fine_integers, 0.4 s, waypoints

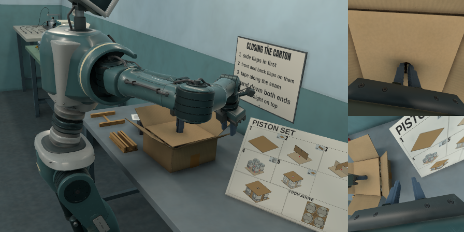R 448 -295 257, 36 29 -89, 20 -95 -23, 30. L 454 25 120, -1 -1 -100, -14 -99 1, 11. Base. Camera -314 -1158 733, 49 79 -36, 86 -51 5
44817,-29541,25656,-28074,-2192,-5668,2987,45413,2517,11952,31279,-2160,-74,1094,0,0,0

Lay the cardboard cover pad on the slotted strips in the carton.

42375,-25950,22481,-25739,-1514,-3017,4387,45462,2573,11037,31287,-2157,-86,594,-12,-15,-4
